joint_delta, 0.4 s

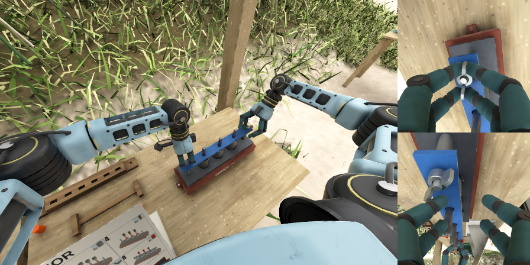R joints 62 76 -72 81 -64 85 -12, 433 -385 185, -11 51 -85, -98 -22 0, 40, tips 19 -26 131, 19 30 131, -19 30 131, -19 -30 131. L joints 85 0 -98 77 -82 83 74, 393 -84 175, -20 -2 -98, 98 -3 -20, 0, tips 19 8 130, 19 -6 130, -19 -8 130, -19 7 130. Torso joints 780. Base. Camera 122 -31 676, 60 -23 -77, -36 -93 0

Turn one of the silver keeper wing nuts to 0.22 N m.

R540459471355502554411504t500496500i500501500m500501500r500500500 L500468496466496530332500t500482490i499531477m499527483r499473482
